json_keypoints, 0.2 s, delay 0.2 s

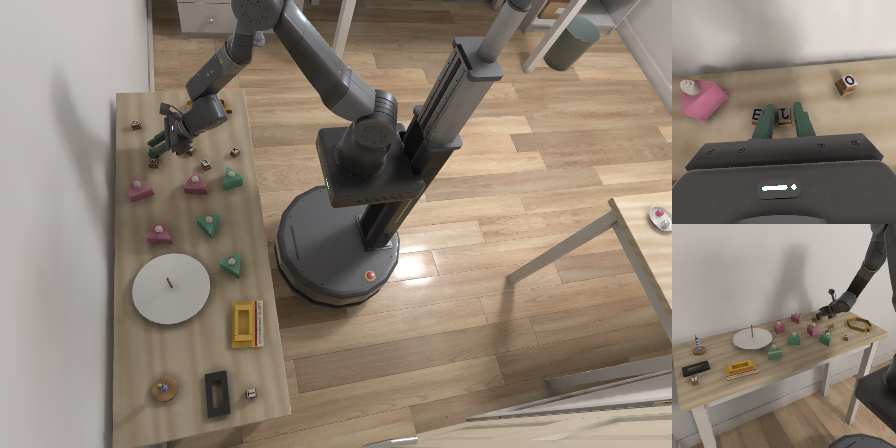R 667 -117 32, 77 -1 -64, -1 -100 0, 27. Base. Camera 513 705 1145, -26 -40 -88, -96 22 18
{"arm": {"points": [574.3, -115.8, 107.9, 667.3, -93.4, 31.7, 666.6, -140.6, 31.6]}, "base": [0.0, 0.0, 0.000]}

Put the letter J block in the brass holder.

{"arm": {"points": [574.1, -116.5, 105.5, 667.1, -93.7, 29.4, 666.6, -140.9, 29.3]}, "base": [0.0, 0.1, 0.000]}
